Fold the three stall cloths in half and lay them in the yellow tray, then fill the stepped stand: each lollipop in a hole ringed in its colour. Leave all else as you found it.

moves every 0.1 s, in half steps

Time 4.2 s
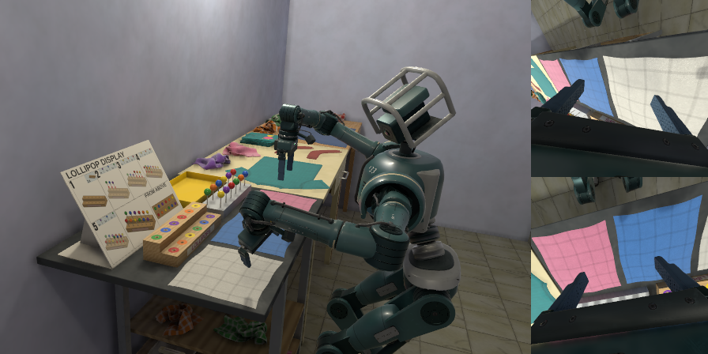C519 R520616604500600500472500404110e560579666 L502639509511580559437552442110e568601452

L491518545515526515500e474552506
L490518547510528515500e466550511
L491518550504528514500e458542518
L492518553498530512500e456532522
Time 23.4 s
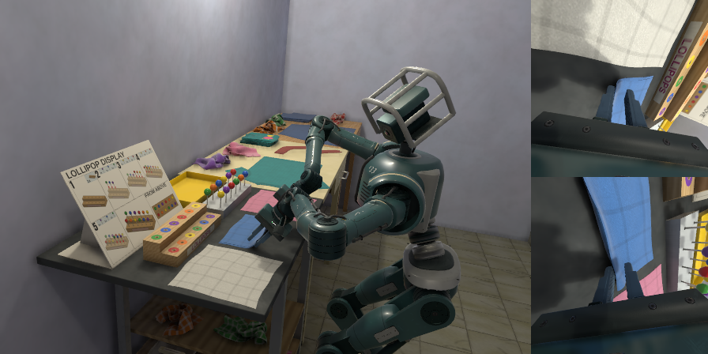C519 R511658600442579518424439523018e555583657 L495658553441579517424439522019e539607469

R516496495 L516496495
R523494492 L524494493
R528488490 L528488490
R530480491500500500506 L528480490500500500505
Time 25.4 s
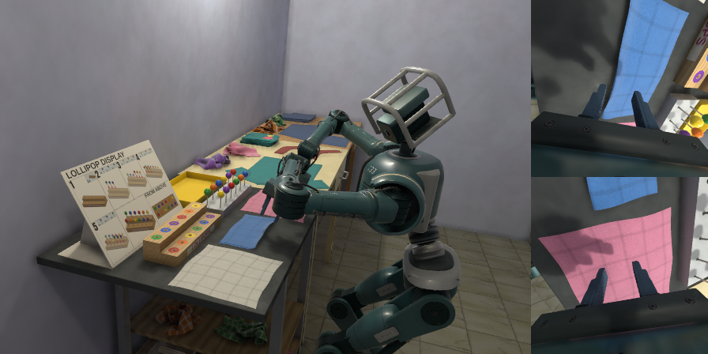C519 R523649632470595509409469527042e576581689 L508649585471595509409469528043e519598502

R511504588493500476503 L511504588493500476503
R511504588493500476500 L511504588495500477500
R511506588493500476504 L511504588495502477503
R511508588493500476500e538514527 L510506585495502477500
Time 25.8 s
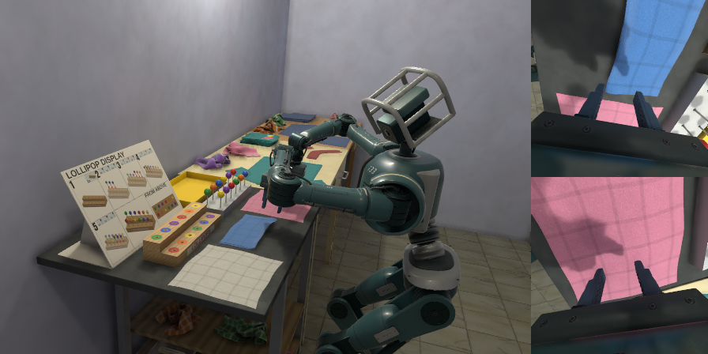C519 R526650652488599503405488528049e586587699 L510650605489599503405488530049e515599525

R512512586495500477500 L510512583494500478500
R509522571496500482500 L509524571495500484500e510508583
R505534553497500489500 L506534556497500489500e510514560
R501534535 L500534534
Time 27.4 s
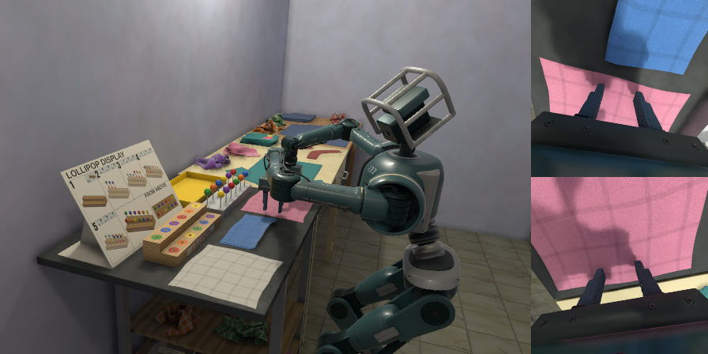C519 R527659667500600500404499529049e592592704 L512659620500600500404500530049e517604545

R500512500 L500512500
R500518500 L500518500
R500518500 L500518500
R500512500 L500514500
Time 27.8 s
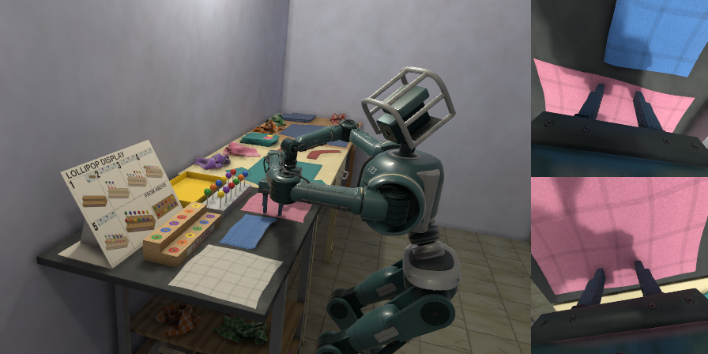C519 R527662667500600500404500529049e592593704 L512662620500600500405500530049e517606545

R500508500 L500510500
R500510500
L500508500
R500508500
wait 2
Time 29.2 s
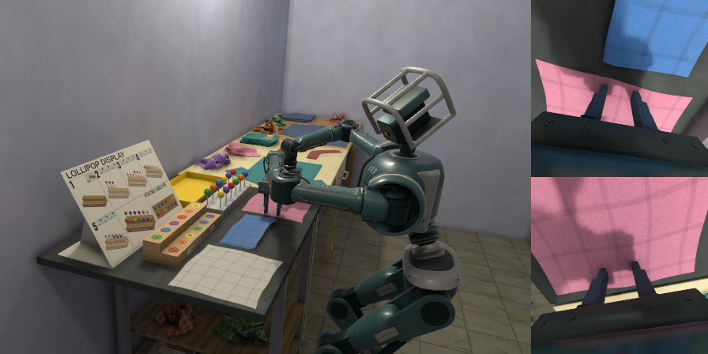C519 R527662667500600501404500529040e591594704 L512662620500600500404499530039e517606545

R500508500500500500494 L500508500500500500495
hold
hold
L500506500
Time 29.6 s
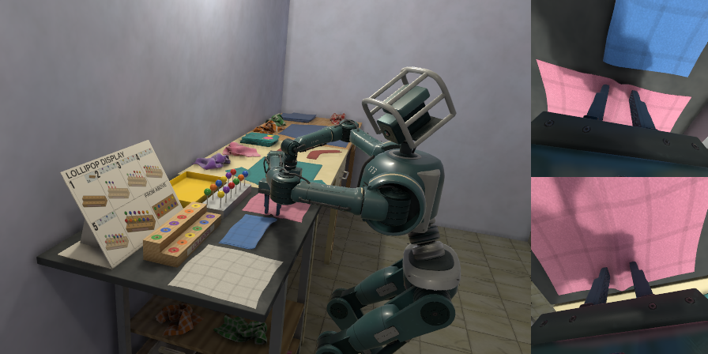C519 R527662667500600501404500529034e591594704 L512662620500600500404499530034e517606545

R499506502500500500494 L500508500498500499494
hold
hold
R499508502 L500506500
R499508502500500500495 L500506500500500500495
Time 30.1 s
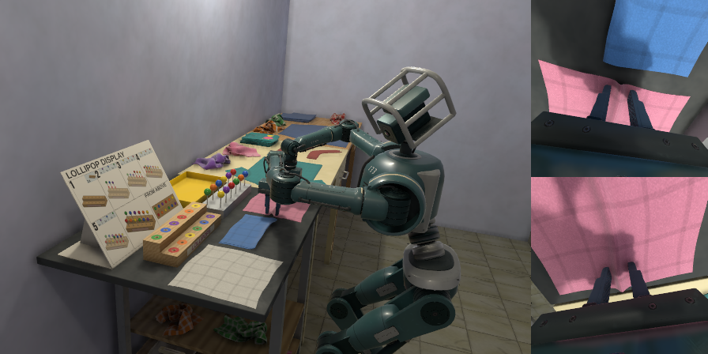C519 R527662667500600501404500529029e591594704 L512662620500600500404500530029e518606545

L500508500
hold
R499506502
R499506502500500500494 L500508500499500497494
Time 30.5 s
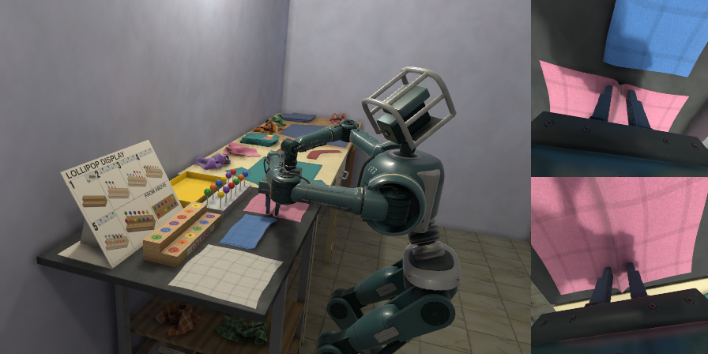C519 R527662667500600501404500529020e591594704 L512662620500600500404499530020e517606545

R499508502
L501508498500500500500
hold
R499506502500500500494 L500508500498500499494
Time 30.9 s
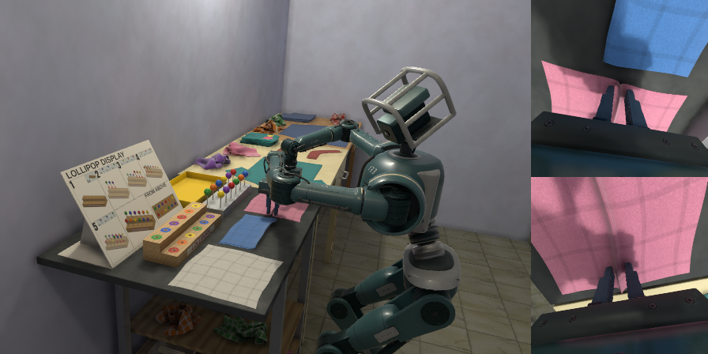C519 R527662667500600501404500529015e591594704 L512662620500600500404499529015e517606545

hold
R499508502
hold
R499508502500500500496 L500508500500500500496
hold
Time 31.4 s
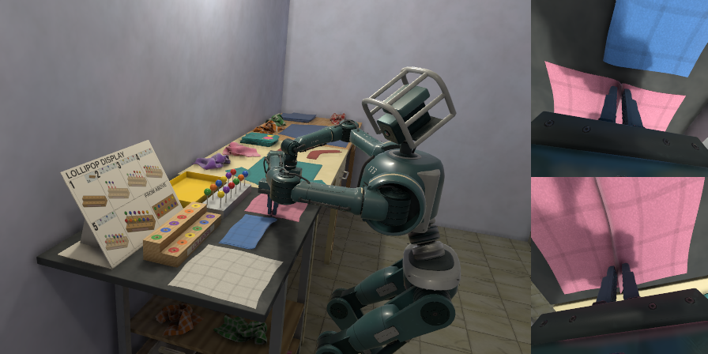C519 R527662667500600501404499529011e592594704 L512662620500600500404500529010e517606545

R499506502
hold
R499508502500500500496 L500506500501500498497
hold
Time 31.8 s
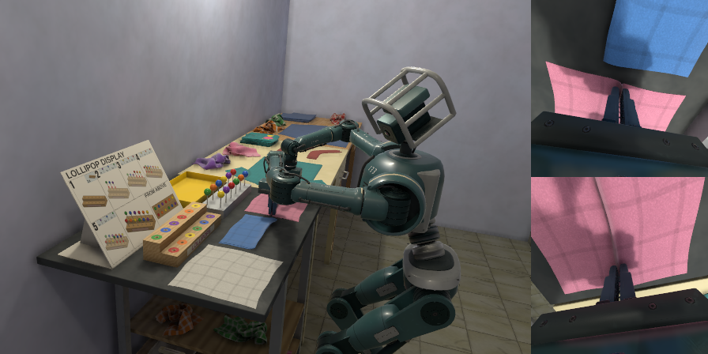C519 R527662667500600501404499529004e592594704 L512662620500600501404500529004e517606545

R499508502500500500503 L500508500498500499503
R499502502 L499502502500500500500
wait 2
L500502500
hold
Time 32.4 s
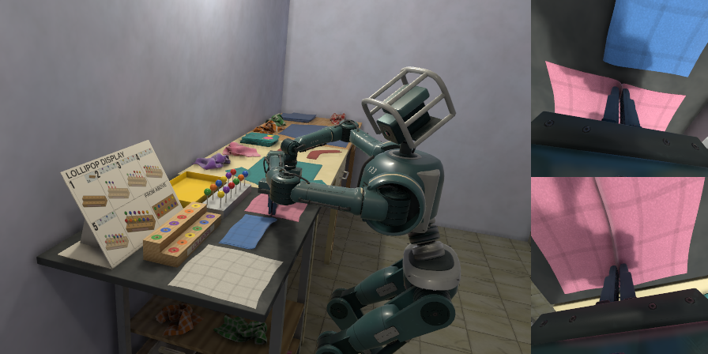C519 R527662667500600501404500529004e592594704 L512662621500600501404500529005e517606545

R500502500500500500495 L500502500500500500495
R500504500 L500504500
hold
L500506500
R499506502
hold
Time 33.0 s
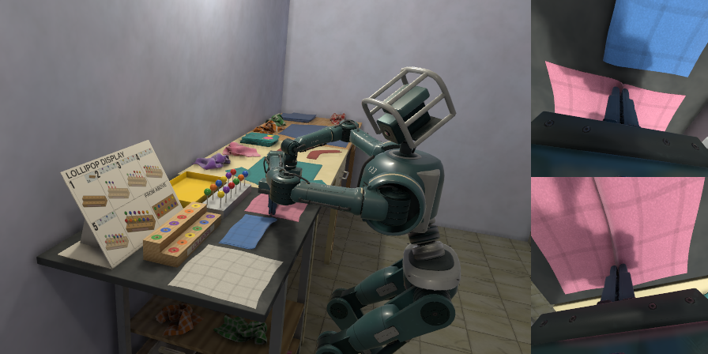C519 R527662667500600501404500529002e592594704 L512662621500600501404499529002e517606545

hold
L500508500
hold
L500506500
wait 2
R497498501 L500498500
R497486501 L498486499500500500500
R497470501501500503500 L497470501501500503500
R497458501500500504500 L497458501
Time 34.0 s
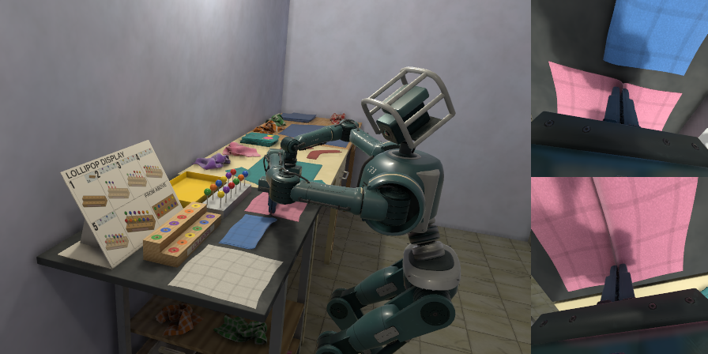C519 R527659668499600501404499529002e592593704 L511659621499600501404499529002e517605545

R497454501500500504500 L497454501500500504500
R495456502503500504500 L495456502500500504500
R489456503503500504500 L489456503502500505500
R484460505502500505500 L484458505502500505500
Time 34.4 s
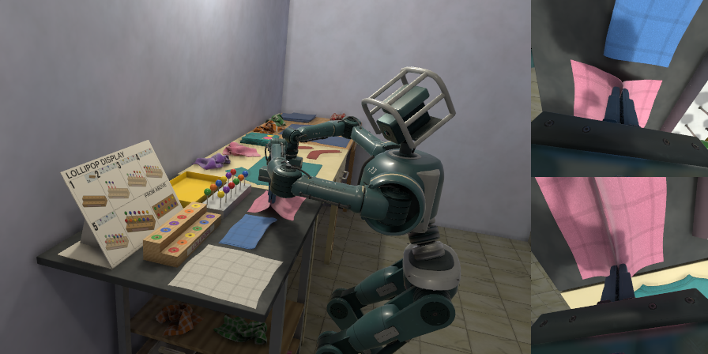C519 R525649668496600502404495529002e593589703 L510649621496600502404496529002e518600545

R480462507502500508500 L478462506501500507500
R475464509502500508500 L475466509501500510500
R469468511502500508500 L467468510503500511500
R465470510504500509500 L465470510504500509500
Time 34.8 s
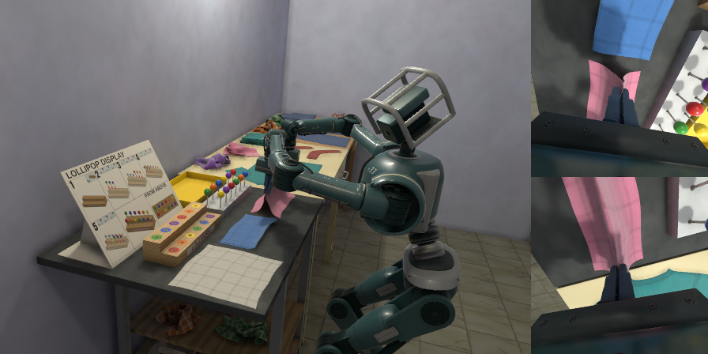C519 R520641670490599503405489529002e592587702 L504641623490599503405489529002e519596547

R465472510503500511500 L465472510504500509500e506476510
R464474512503500511500e491486491 L464474512503500511500
R464474512503500511500e490484490 L464474512503500511500
R463474509503500511500 L462474511503500511500
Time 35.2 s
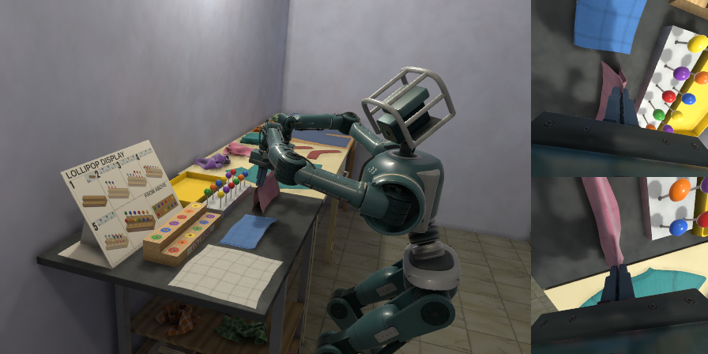C519 R512635672482598505406482529002e590584700 L496635625483598505406482529002e520591549

R467476510503500511500 L466478509503500511500
R472480510502500508500 L472480510502500508500
R478484506502500505500 L480484507502500505500
R485490506503500504500 L486490504502500505500
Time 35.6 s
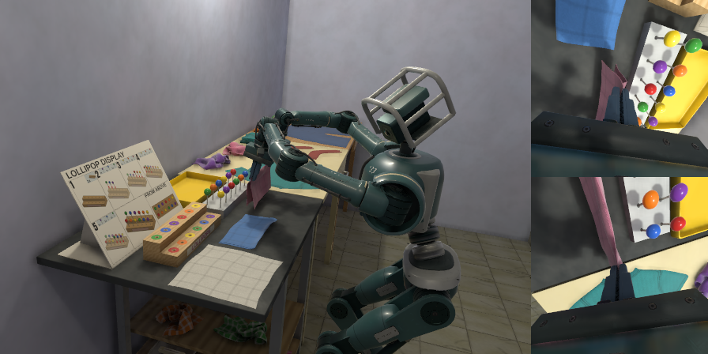C519 R505630674477597507407476528002e588583699 L490630627477597507407476529002e522589551

R492496502 L492496502
hold
hold
L500500500
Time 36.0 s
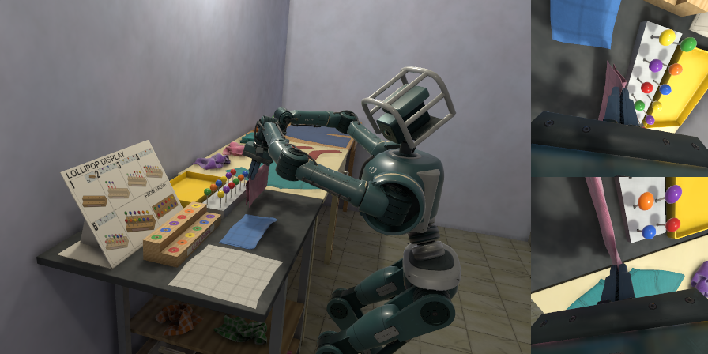C519 R504630674476597508407474528002e587583698 L489630627475597507408474528002e522589551

hold
hold
hold
hold
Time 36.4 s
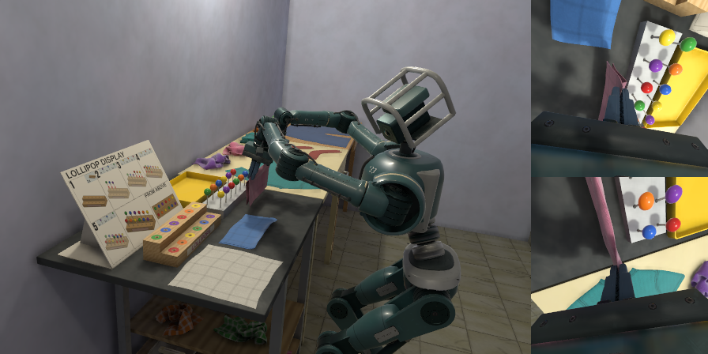C519 R504630674476597508407475528002e587583698 L489630627475597507408474528002e522589551

hold
R500506500501500503500 L500506500
R500514500500500504500 L501514498503500504500
R504522500501500507500 L504524497503498506500
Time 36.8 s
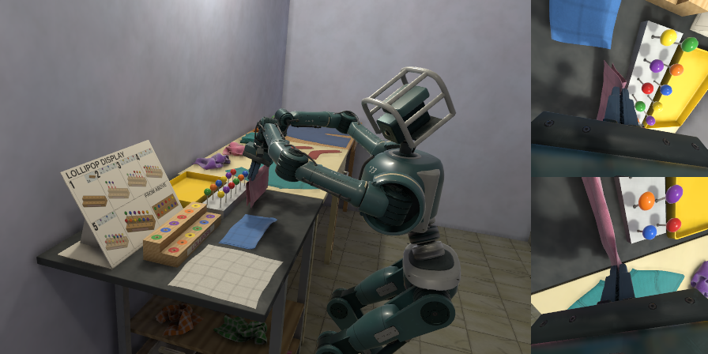C519 R504631674474596508408473528002e588583699 L489631627474596508408473528002e521590550

R508528498501500510500 L506528497502498508500
R513528498501500510500 L513526498501500510500
R518524496502500508500 L517524493502500508500
R520522493502500508500 L520524493502500508500
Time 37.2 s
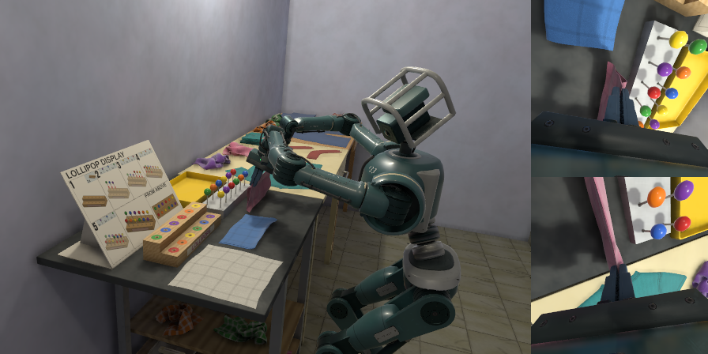C519 R507637674468594509410466528002e592586702 L492637626468594510410467527002e519592547

R522522494502500508500 L523522492502500508500
R523520495503500506500 L523520492502500508500
R523520495503500506500 L523520492502500508500
R522520494502500508500 L523520492502500505500
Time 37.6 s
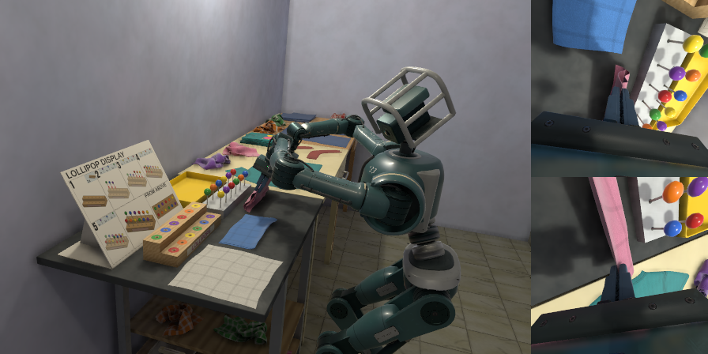C519 R512641672462592511412461527002e597588705 L497641625462592512412460526002e518594543

R523520495502500508500 L524520493502500505500
R523520495502500508500 L523520492502500508500
R522520494503500506500 L523520492502500508500e499496493
R522520494503500506500e519504506 L523520492501500507500e498496495
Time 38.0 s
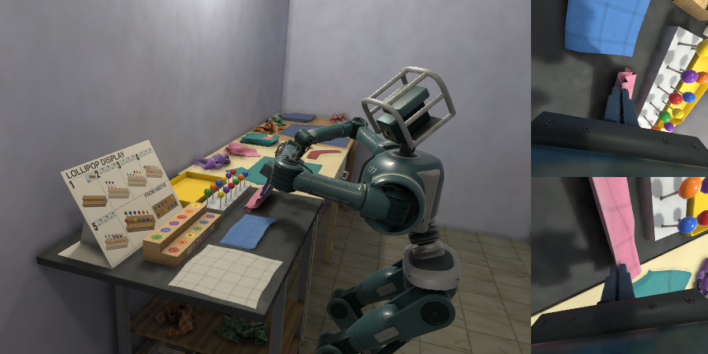C519 R517646670457589512414455526002e602591707 L502646623457589513414455526002e518594541

R523520495502500508500 L522520494501500507500
R522520494502500508500 L520522493501500507500
R522524494502502505500 L522522494503500506500
R522522494502502505500 L523522492503498506500
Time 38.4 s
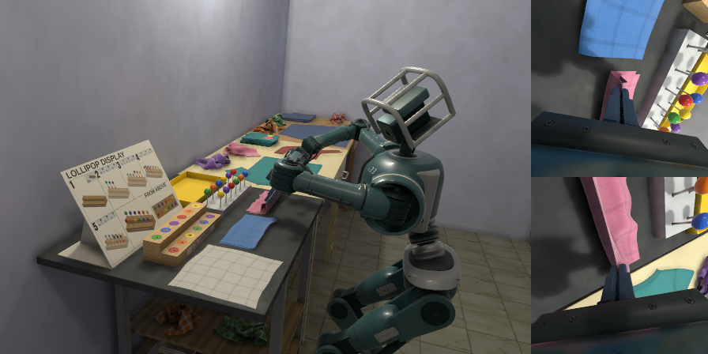C519 R522651669452587514417450525002e606593709 L507651622453587515417451525002e517596540

R522522494502500508500 L521522491501498507500
R521524495502500508500 L520522493501500507500
R521522495503500506500 L519522494502500508500
R518520496503500506500 L519522494502500505500
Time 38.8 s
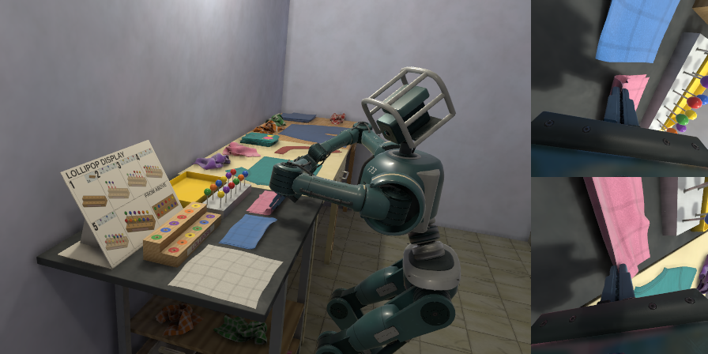C519 R527655667448584515420445524002e609596710 L511655620448584516420445524002e517598541

R515518497 L517518493502500505500
R513514498501500503500 L512514495
R510508499501500503500 L508508498501500503500
R505504498 L504504497499500502500
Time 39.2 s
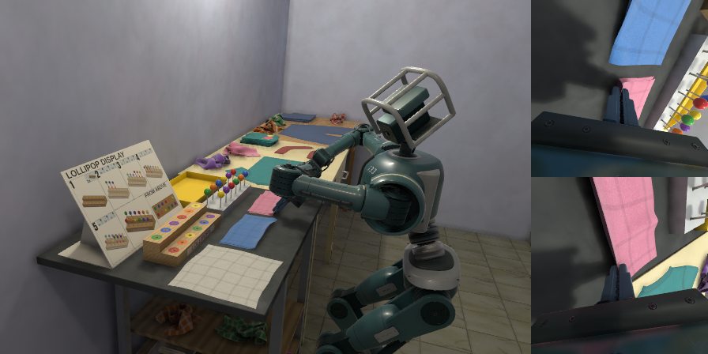C519 R530659667445582516421443524002e611598711 L514658620446582517421443523002e517599541

hold
hold
R499500502
R499500502502500501510 L500500500500500500510
R499498502502500501507 L500500500500500500507
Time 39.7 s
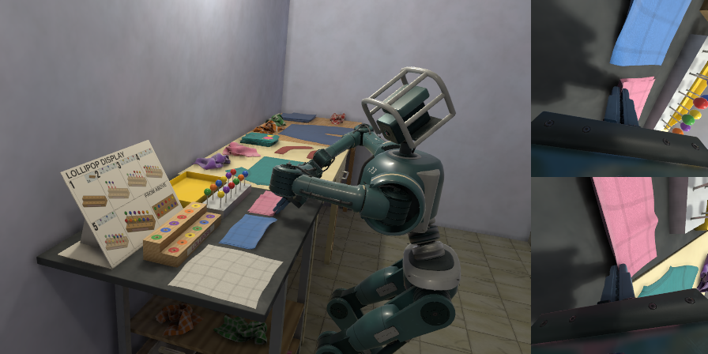C519 R530659667445582516422442524004e611598711 L515659620445582517421443524007e517599541

R500498500500500500514 L500498500500500500511
R500496500 L500496500
R501496498 L500496500
R504496497 L503496499
